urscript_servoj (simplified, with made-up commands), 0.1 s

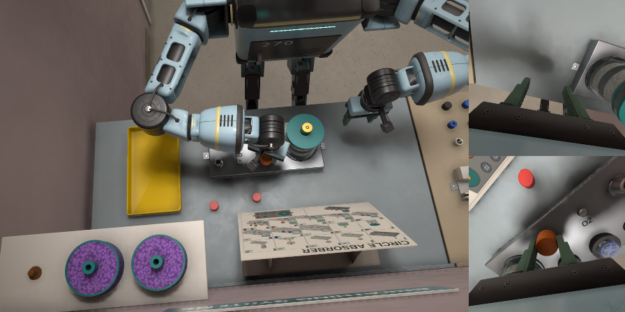R joints 103 33 -92 116 81 -87 109, 406 -105 77, 1 0 -100, -43 -90 -1, 39. L joints 123 48 -105 137 -88 80 -90, 328 181 131, 0 0 -100, 4 -100 0, 65. Torso joints 456. Base. Camera 736 -205 1133, -31 0 -95, 7 100 -2
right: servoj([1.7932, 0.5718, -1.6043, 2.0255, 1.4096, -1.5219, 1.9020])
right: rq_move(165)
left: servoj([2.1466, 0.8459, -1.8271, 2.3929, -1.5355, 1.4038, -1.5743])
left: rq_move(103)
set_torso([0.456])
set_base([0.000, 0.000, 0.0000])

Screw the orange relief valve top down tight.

right: servoj([1.7939, 0.5703, -1.6048, 2.0233, 1.4135, -1.5257, 1.8916])
right: rq_move(179)
set_base([0.000, 0.000, 0.0003])
